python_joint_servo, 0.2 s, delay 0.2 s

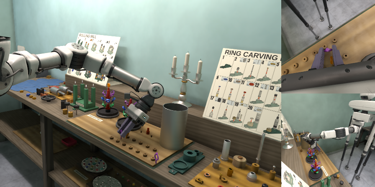R joints -15 97 113 80 57 103 -31, 662 -150 41, -57 30 -77, 47 88 0, 23. Torso joints 678. Camera -34 -705 461, 80 54 -27, 58 -81 7
arm.servo_j([-0.264, 1.688, 1.974, 1.393, 1.003, 1.797, -0.547])
arm.gripper.move(0.023)
torso.move(0.678)

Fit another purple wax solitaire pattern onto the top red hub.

arm.servo_j([-0.393, 1.775, 1.857, 1.493, 1.043, 1.795, -0.297])
arm.gripper.move(0.022)
